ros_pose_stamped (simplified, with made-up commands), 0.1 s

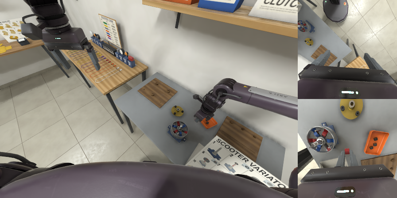R 430 -295 169, 0 -1 -100, 64 -77 1, 14. L 450 280 530, 0 0 -100, 0 100 0, 110. Base. Camera 131 4 757, 61 3 -80, 6 -100 0
right_pose: {position: {x: 0.4296, y: -0.2951, z: 0.1694}, orientation: {x: 0.941, y: 0.337, z: 0.000, w: 0.004}}
right_gripper: {position: 0.0142}
left_pose: {position: {x: 0.4499, y: 0.2795, z: 0.5297}, orientation: {x: 0.000, y: -1.000, z: 0.000, w: 0.001}}
left_gripper: {position: 0.1100}
base: {forward: 0.0000, left: 0.0000, turn_left: 0.000}

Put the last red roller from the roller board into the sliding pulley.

right_pose: {position: {x: 0.4011, y: -0.2498, z: 0.1668}, orientation: {x: 0.889, y: 0.457, z: 0.000, w: 0.003}}
right_gripper: {position: 0.0111}
left_pose: {position: {x: 0.4496, y: 0.2798, z: 0.5298}, orientation: {x: 0.000, y: -1.000, z: 0.000, w: 0.000}}
